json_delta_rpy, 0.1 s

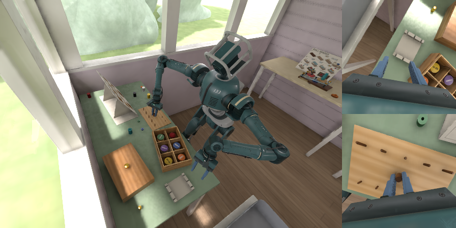R 415 -253 24, 17 11 -98, 53 -85 0, 17. L 468 370 159, 37 11 -92, 30 -95 1, 56. Base. Camera 833 576 949, -41 -58 -70, -85 52 8

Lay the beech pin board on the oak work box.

{"right": {"position": {"x": 0.0, "y": -0.2, "z": 4.3}, "grip": 0.00}}
